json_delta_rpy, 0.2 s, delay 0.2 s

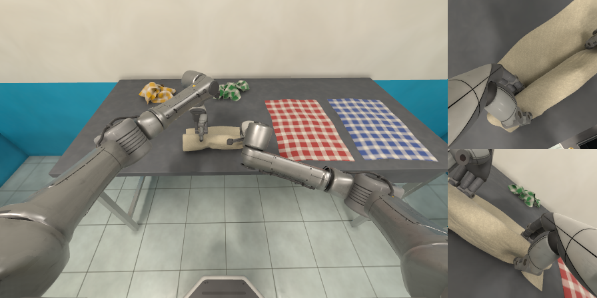R 682 -88 826, 21 0 -98, 98 1 21, 29, tips 15 31 133, 24 76 135, 6 76 135, -11 74 131. L 687 92 837, -74 -1 -67, -67 -1 74, 33, tips 14 -23 134, 25 -74 136, 7 -73 136, -12 -73 131. Base. Head 0 48. Camera 136 -1 1386, 67 0 -75, 0 -100 0

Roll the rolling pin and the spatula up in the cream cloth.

{"right": {"grip": 0.13, "thumb": {"thumb_x": -0.1, "thumb_y": 1.3, "thumb_z": -0.5}, "index": {"index_x": 0.2, "index_y": -1.2, "index_z": 0.1}, "middle": {"middle_x": 0.0, "middle_y": -1.4, "middle_z": 0.3}, "ring": {"ring_x": 0.0, "ring_y": -1.3, "ring_z": 0.2}}, "left": {"grip": 0.16}}
